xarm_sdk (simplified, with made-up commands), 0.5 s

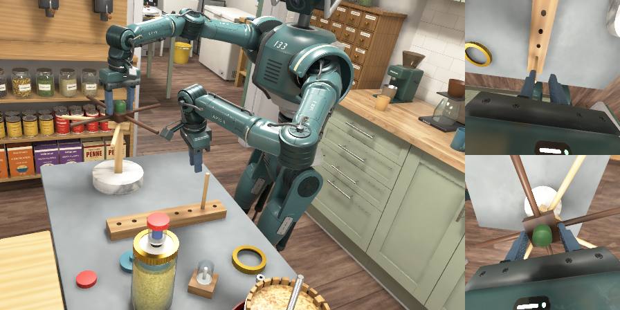R 582 14 1064, -1 0 -100, 85 53 -1, 60. L 381 217 983, -17 -8 -98, 16 -99 5, 27. Base. Camera 637 1122 1518, -33 -82 -46, -94 29 16
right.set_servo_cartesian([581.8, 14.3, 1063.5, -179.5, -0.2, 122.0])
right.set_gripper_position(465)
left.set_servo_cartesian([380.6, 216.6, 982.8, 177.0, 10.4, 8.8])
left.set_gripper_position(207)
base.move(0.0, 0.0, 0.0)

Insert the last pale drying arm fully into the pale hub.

right.set_servo_cartesian([581.3, 14.2, 1066.4, -179.4, -0.2, 121.4])
right.set_gripper_position(381)
left.set_servo_cartesian([361.3, 226.2, 972.3, 180.1, 20.1, 11.6])
base.move(-0.1, -0.1, 0.0)
